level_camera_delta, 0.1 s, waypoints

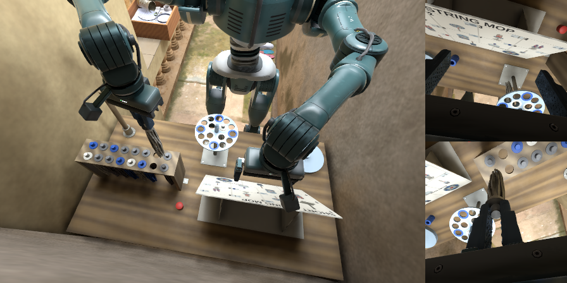R -160 406 279, 0 100 1, -93 0 37, 12. L 128 468 153, 1 100 0, -99 1 14, 110. Base. Camera 841, 1 87 49, 100 -2 0

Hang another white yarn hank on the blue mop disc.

R590500550501486500488 L500499499500501501500 B500500500
